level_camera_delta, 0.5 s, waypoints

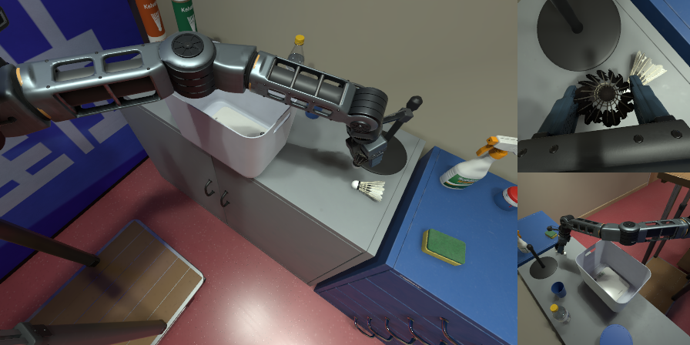R 321 545 396, 42 89 18, 39 0 -92, 66. Camera 1538, 3 86 51, 100 -3 0

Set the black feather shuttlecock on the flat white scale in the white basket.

R485313506488475495499
